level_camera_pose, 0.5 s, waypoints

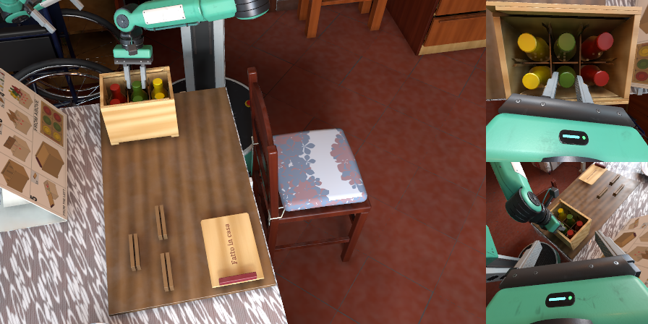R -487 904 1209, 67 64 -36, -48 2 -87, 110. L -311 1123 1167, 0 93 -36, -100 0 -1, 35. Base. Camera 1281, 2 79 61, 100 -2 0
R378726552567564464452502413110 L422781542500593464400500499035 B500500500

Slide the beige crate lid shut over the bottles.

L435766536500594465400503509035
